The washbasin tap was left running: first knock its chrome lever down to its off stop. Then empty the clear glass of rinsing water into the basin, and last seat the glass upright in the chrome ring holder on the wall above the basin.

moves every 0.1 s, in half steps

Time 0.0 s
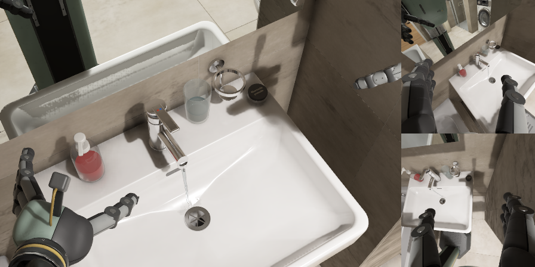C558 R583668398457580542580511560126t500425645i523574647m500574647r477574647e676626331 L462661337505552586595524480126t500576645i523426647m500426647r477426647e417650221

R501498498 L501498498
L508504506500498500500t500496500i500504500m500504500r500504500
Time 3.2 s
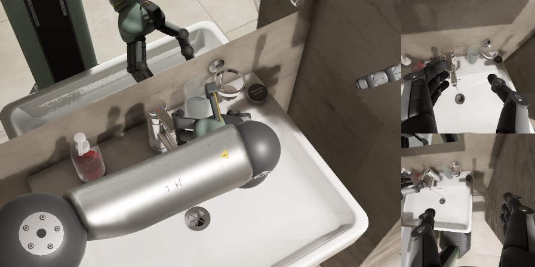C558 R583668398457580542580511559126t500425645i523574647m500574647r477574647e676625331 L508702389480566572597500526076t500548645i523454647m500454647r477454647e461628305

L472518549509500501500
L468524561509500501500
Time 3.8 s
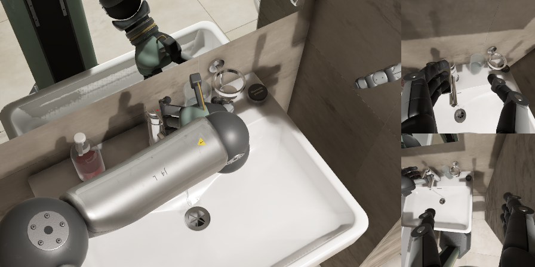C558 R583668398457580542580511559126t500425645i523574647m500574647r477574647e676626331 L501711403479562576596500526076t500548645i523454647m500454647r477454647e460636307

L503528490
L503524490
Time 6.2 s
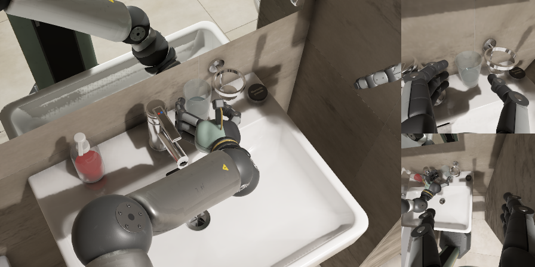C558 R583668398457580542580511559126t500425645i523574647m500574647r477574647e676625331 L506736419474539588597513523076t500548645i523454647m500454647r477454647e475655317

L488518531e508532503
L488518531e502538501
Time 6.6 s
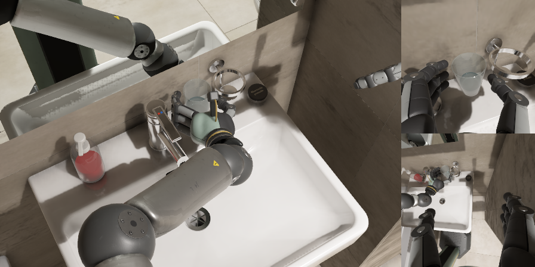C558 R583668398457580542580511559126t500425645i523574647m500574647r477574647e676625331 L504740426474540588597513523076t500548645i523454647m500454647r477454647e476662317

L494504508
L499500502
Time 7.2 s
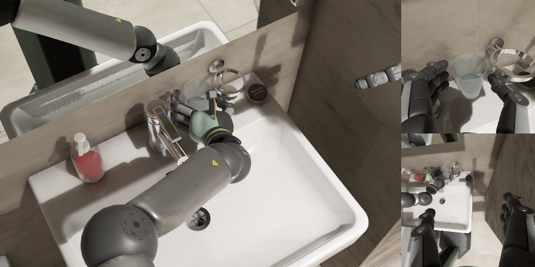C558 R583669398457580542580511559126t500425645i523574647m500574647r477574647e676625331 L504740427474540588597513523076t500548645i523454647m500454647r477454647e477663317

Lt500496500i500505500m500505500r500505500
hold
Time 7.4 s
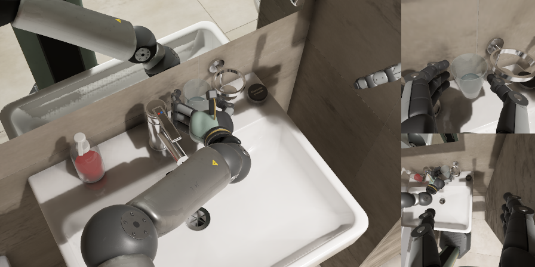C558 R583669398457580542580511559126t500425645i523574647m500574647r477574647e676625331 L504740427474540588597513523071t500546645i523457647m500457647r477457647e477663317

Lt500497500i500505500m500505500r500505500
Lt500496500i500505500m500505500r500505500
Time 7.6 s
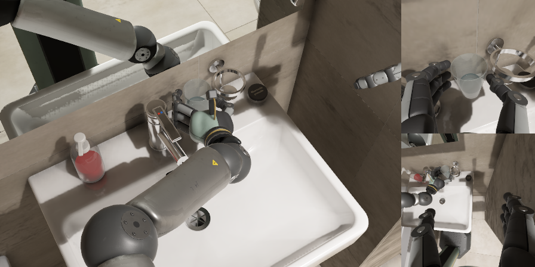C558 R583669398457580542580511559126t500425645i523574647m500574647r477574647e676625331 L504740427474540588597513523068t500545645i523460647m500460647r477459647e477663317

Li500505500m500505500r500505500
Lt500496500i500505500m500505500r500505500
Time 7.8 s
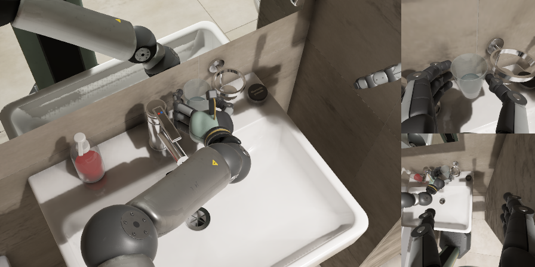C558 R583668398457580542580511559126t500425645i523574647m500574647r477574647e676625331 L503740427474540588597513523063t500543645i523461647m500462647r477462647e477663317

Lt500496500i500500499m500505500r500505500
Lt500500499i500499500m500505500r500505500
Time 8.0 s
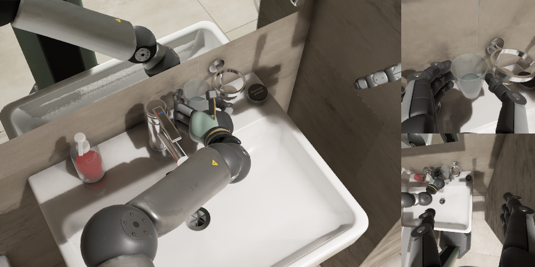C558 R583668398457580542580511559126t500425645i523574647m500574647r477574647e676625331 L503740427474540588597513523059t500542645i523461647m500465647r477465647e477663317

Lm500505500r500505500
Lm500501500r500505500
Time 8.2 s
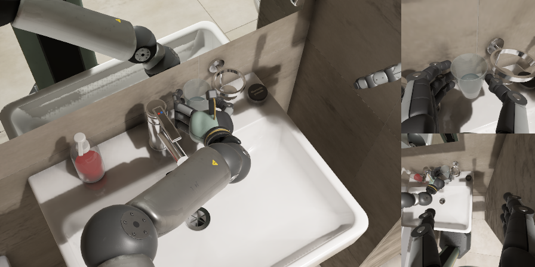C558 R583669398457580542580511559126t500425645i523574647m500574647r477574647e676625331 L503740427474540588597513523059t500542645i523460647m500466647r477467647e477663317

Lr500505500
Lr500505500
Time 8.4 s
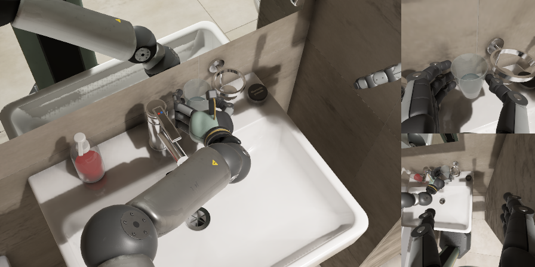C558 R583668398457580542580511559126t500425645i523574647m500574647r477574647e676625331 L503740427474540588597513523059t500543645i523461647m500466647r477470647e477663317

Lr500505500
Lr500505500
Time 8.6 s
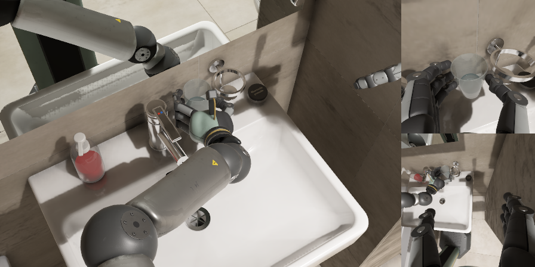C558 R583668398457580542580511559126t500425645i523574647m500574647r477574647e677625331 L503740427474540588597513523059t500542645i523461647m500466647r477472647e477663317

Lr500506500
Lt500498501r500501500
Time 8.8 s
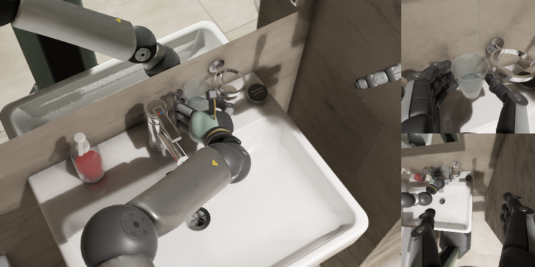C558 R583668398457580542580511559126t500425645i523574647m500574647r477574647e676625331 L503740427474540588597513523059t500543644i523461647m500466647r477474647e477663317

Lt500491499i500504499m500505499r500504498
Lt500483498i500508499m500509499r500507498
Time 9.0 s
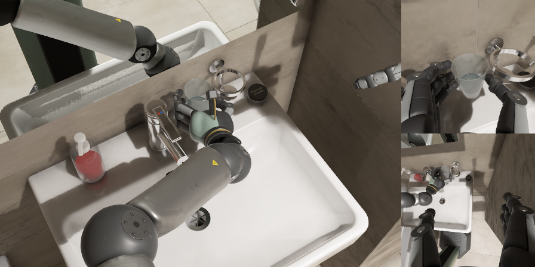C558 R583668398457580542580511559126t500425645i523574647m500574647r477574647e677625331 L504740427474540588597513523057t500541645i523462646m500467647r477474647e477663317

Lt500478496i500511499m500511498r500510497
hold
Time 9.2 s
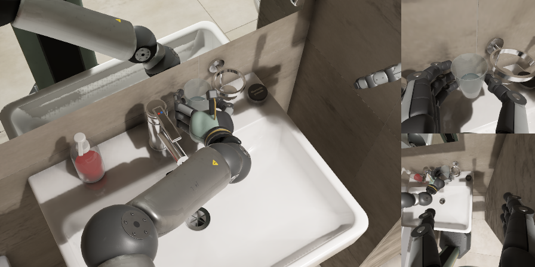C558 R583669398457580542580511559126t500425645i523574647m500574647r477574647e677625331 L504740427474540588597513523055t500539645i523463646m500467647r477475646e477663317

Lt500479496i500511499m500512498r500512497
hold
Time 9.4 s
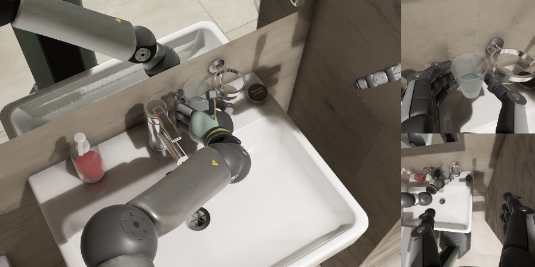C558 R583668398457580542580511559126t500425645i523574647m500574647r477574647e676625331 L503740427474540588597513523054t500539645i523463647m500468647r477475646e477663317

hold
L501494491
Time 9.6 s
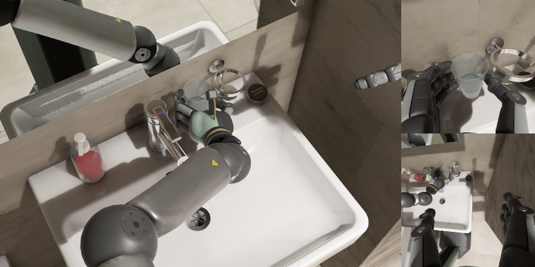C558 R583669398457580542580511559126t500425645i523574647m500574647r477574647e676625331 L504740427474540588597513523054t500539645i523463647m500468647r477475646e477663317

L503492485
L508486471
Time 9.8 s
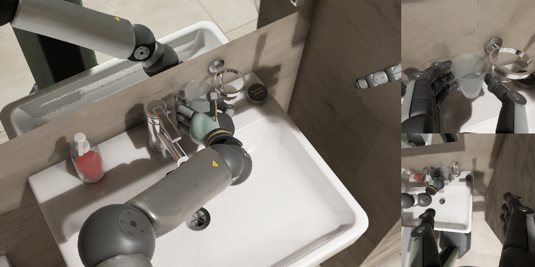C558 R583669398457580542580511559126t500425645i523574647m500574647r477574647e677625331 L504739425474540588597513523054t500539645i523463647m500468647r477475646e476663317

L513478458498500496500
L528476444494498488500
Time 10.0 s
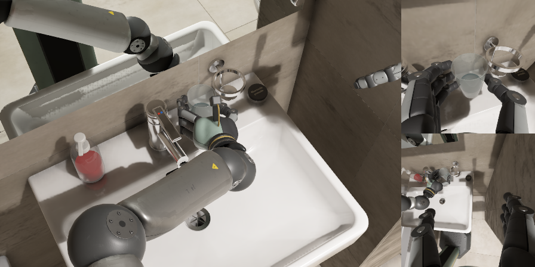C558 R583669398457580542580511559126t500425645i523574647m500574647r477574647e677625331 L506737420475542587597511523054t500539645i523463647m500468647r477475646e473661316

L543476433488498482500
L552482421484498474500
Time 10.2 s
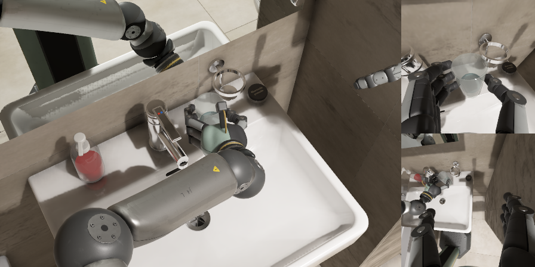C558 R583668398457580542580511560126t500425645i523574647m500574647r477574647e677625331 L512735412478548585597504523054t500539645i523463647m500468647r477475646e469660314

L548488413481498469500
L538498409479498470500
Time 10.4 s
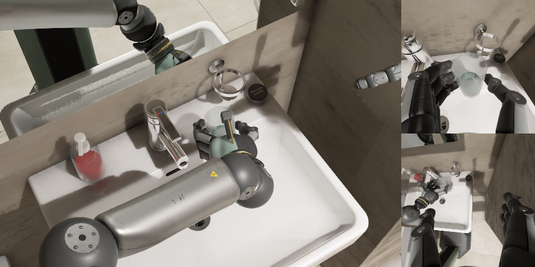C558 R583669398457580542580511560126t500425645i523574647m500574647r477574647e677625331 L517734403484556581597494523054t500539645i523463647m500468647r477475646e464662312

L529506405479498470500
L523508403481498469500
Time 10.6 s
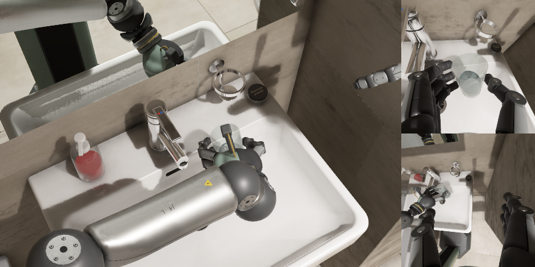C558 R583669398457580542580511560126t500425645i523574647m500574647r477574647e677625331 L520735392490563577596485524054t500539645i523463647m500468647r477475646e459665309

L520508401481498469500
L518506407481498469500
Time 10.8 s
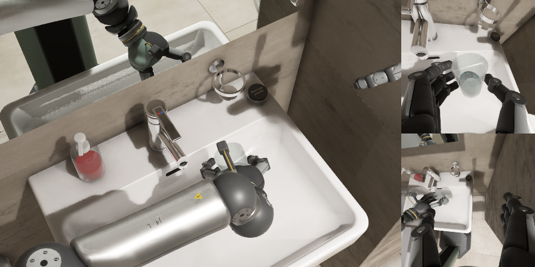C558 R583668398457580542580511560126t500425645i523574647m500574647r477574647e676625331 L522736382497569572593476526054t500539645i523463647m500468647r477475646e454668306

L519500412479498468500
L522492415479498468500
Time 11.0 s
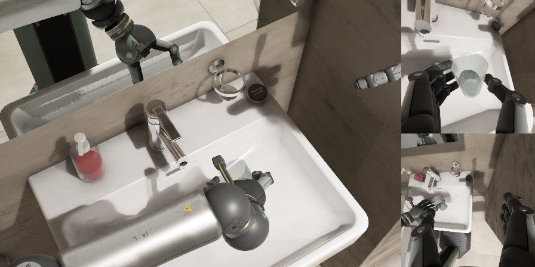C558 R583668398457580542580511560126t500425645i523574647m500574647r477574647e677626331 L524736373506574567590467529054t500539645i523463647m500468647r477476646e450670302

L520486424481498469500
L518488441479500468500
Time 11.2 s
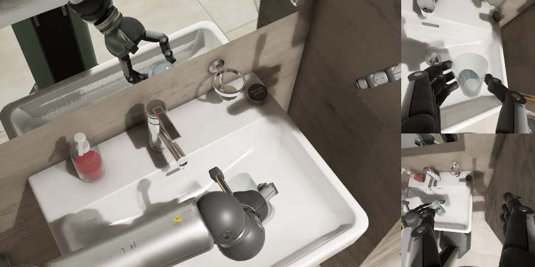C558 R583668398457580542580511560126t500425645i523574647m500574647r477574647e677626331 L527735365514578561585459532054t500539645i523463647m500468647r477476646e446671299

L513492458479500468500
L505498479481500472500
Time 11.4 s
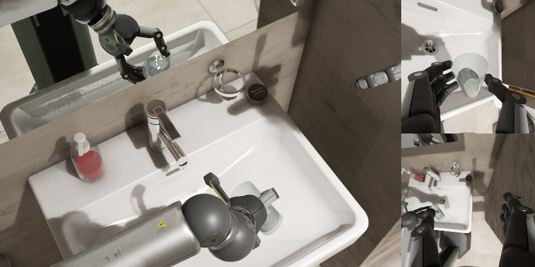C558 R583668398457580542580511560126t500425645i523574647m500574647r477574647e677626331 L528734362524580555580452535054t500539645i523463647m500468647r477476646e442672295

L497502493483500473500r500510498
L494502501484500474500
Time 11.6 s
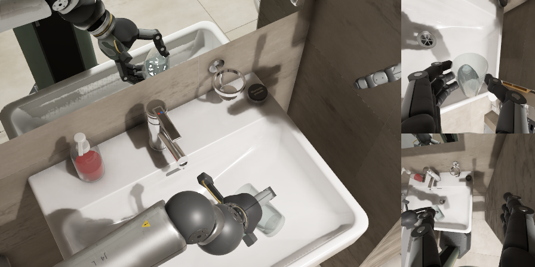C558 R583669398457580542580511560126t500425645i523574647m500574647r477574647e677626331 L528735362531581550575447539054t500539645i523463647m500468647r477476647e440674292

L492504501484500474500
L492504501484500474500
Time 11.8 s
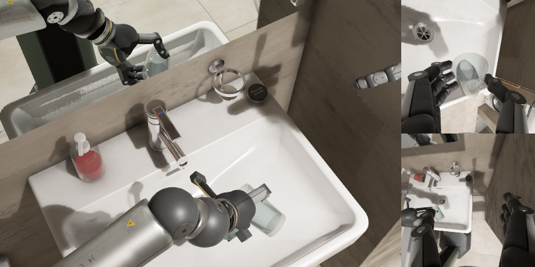C558 R583669398457580542580511559126t500425645i523574647m500574647r477574647e677626331 L527736362539580545570442542054t500539645i523463647m500468647r477476647e437676289

L492504501485500472500
L492504501486500475500
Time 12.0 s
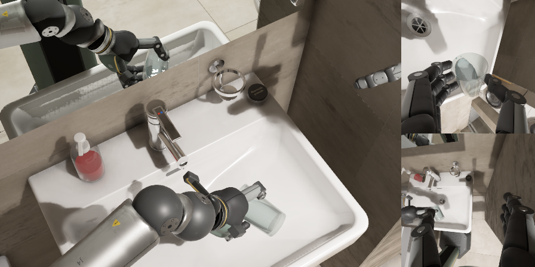C558 R583668398457580542580511559126t500425645i523574647m500574647r477574647e677626331 L526736362547578540564438546054t500539645i523463647m500468647r477476647e436678286

L490504503486500475500
L490500503486500475500
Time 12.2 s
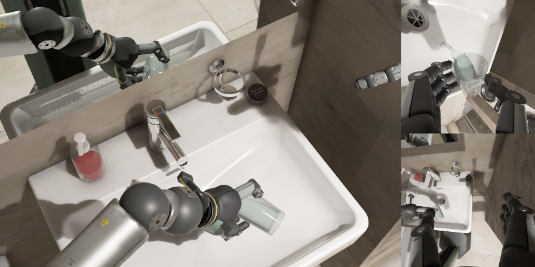C558 R583668398457580542580511559126t500425645i523574647m500574647r477574647e677626331 L526737363554576536558435549054t500539645i523463647m500468647r477476647e435680284

L489500502484500474500
L490496503486500475500
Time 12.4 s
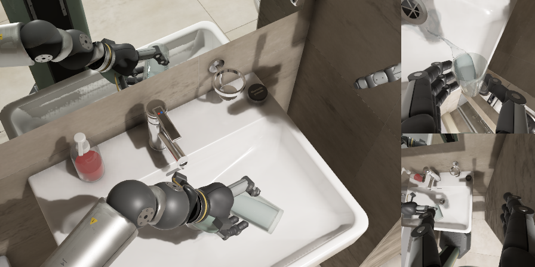C558 R583669398457580542580511559126t500425645i523574647m500574647r477574647e677626331 L525737364562572531552433553054t500539645i523463647m500468647r477476647e434682282

L490496503484500474500
L489498502484500471500
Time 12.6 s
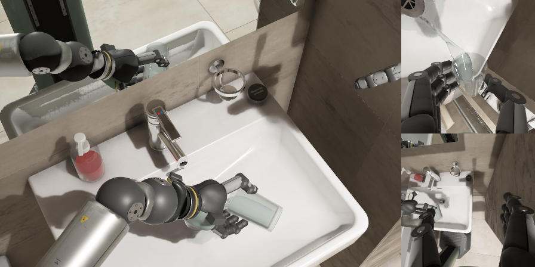C558 R583668398457580542580511559126t500425645i523574647m500574647r477574647e677626331 L524737364569568527545432557054t500539645i523463647m500468647r477476647e434683281

L486498505482498470500t500479496i500511499r500511497
L486498505482498470500
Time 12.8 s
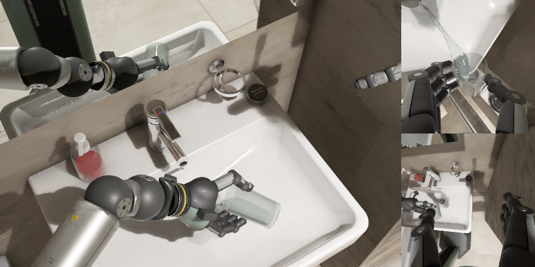C558 R583668398457580542580511559126t500425645i523574647m500574647r477574647e677626331 L522737365576561523537431563054t500539645i523463647m500468647r477476647e435685280

L488500503484500471500
L490500503488500476500
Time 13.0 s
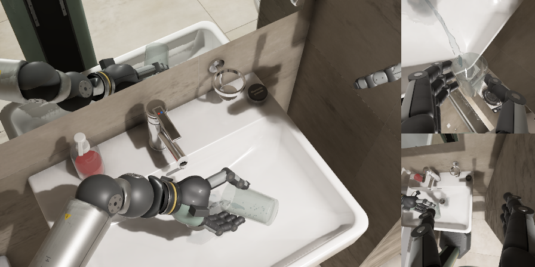C558 R583668398457580542580511559126t500425645i523574647m500574647r477574647e677626331 L521737366582554519530432567054t500539645i523463647m500468647r477476647e435687280

L492500501490500483500
L496498499
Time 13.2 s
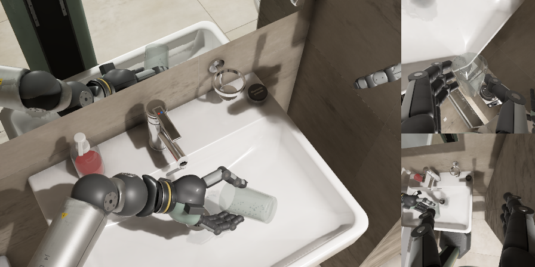C558 R583669398457580542580511559126t500425645i523574647m500574647r477574647e677626331 L521737366585551517526432569054t500539645i523463647m500468647r477476647e436688281

hold
hold
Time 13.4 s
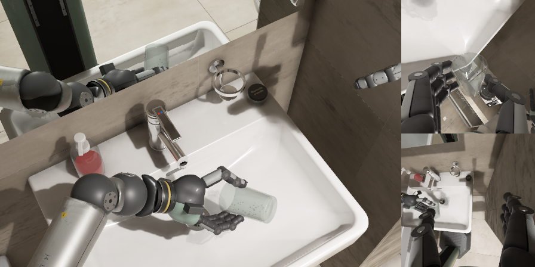C558 R583669398457580542580511559126t500425645i523574647m500574647r477574647e677626331 L521737366585551517526432569054t500539645i523463647m500468647r477476647e436688281

hold
hold
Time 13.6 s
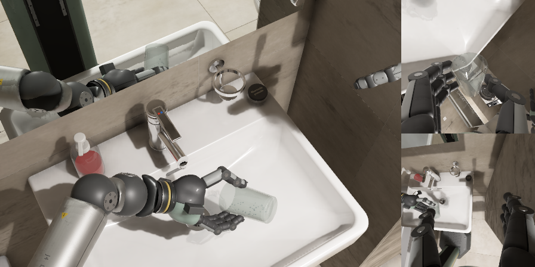C558 R583668398457580542580511559126t500425645i523574647m500574647r477574647e677626331 L521737366584551517526432569054t500539645i523463647m500468647r477476647e436688281

L499496502506502505500
L500494507513502512500
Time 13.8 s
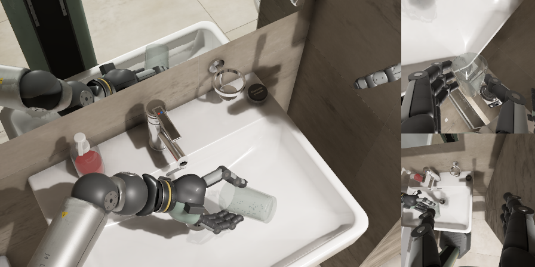C558 R583669398457580542580511559126t500425645i523574647m500574647r477574647e677626331 L521737367583552518529431566054t500539645i523463647m500468647r477476647e436688281

L502490518521504522500
L502486524528504530500
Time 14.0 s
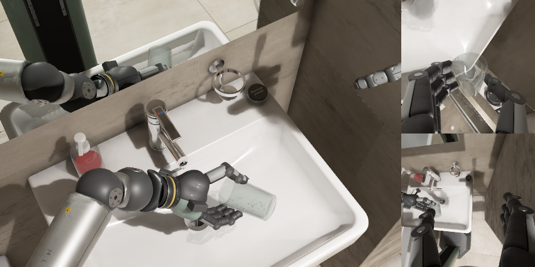C558 R583668398457580542580511559126t500425645i523574647m500574647r477574647e677626331 L521736369578558522537429560054t500539645i523463647m500468647r477476647e436686282

L505482528533504533500
L506478529534506535500
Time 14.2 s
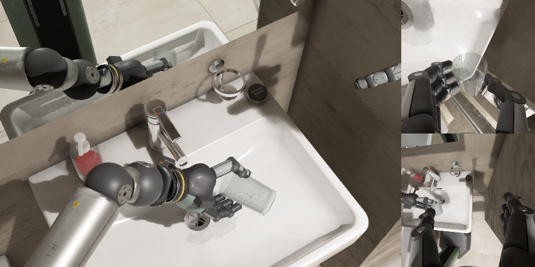C558 R583669398457580542580511559126t500425645i523574647m500574647r477574647e677626331 L521734373570565529547427550054t500539645i523463647m500468647r477476647e436682284

L505472533534506535500
L504472532533506536500
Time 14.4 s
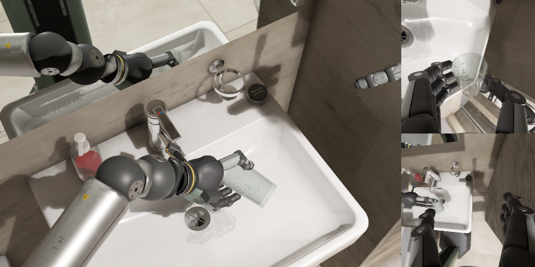C558 R583669398457580542580511559126t500425645i523574647m500574647r477574647e677626331 L522732377562570536558428539054t500539645i523463647m500468647r477476647e437679287

L505470533534506535500
L507470535534504535500
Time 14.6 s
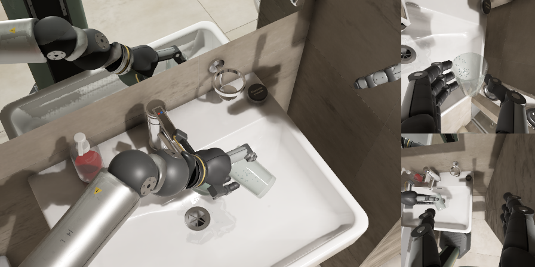C558 R583669398457580542580511559126t500425645i523574647m500574647r477574647e677626331 L522729381553572544568432529054t500539645i523463647m500468647r477476647e438675289

L507470535533504533500
L508466537534506535500
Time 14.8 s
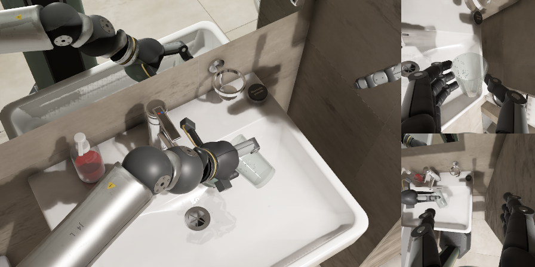C558 R583668398457580542580511559126t500425645i523574647m500574647r477574647e677626331 L523726385547573550575437522054t500539645i523463647m500468647r477476647e439671292

L506466539534506535500
L507468542534504535500
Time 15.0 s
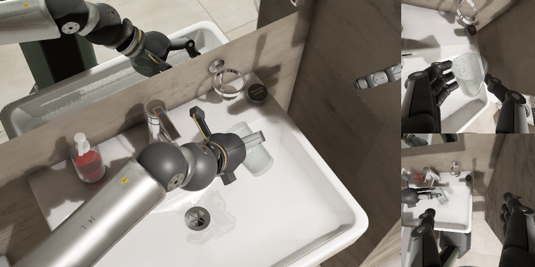C558 R583669398457580542580511559126t500425645i523574647m500574647r477574647e677626331 L524722391536571561585448510054t500539645i523463647m500468647r477476647e441668295

L506468543534504535500
L503468547534506535500
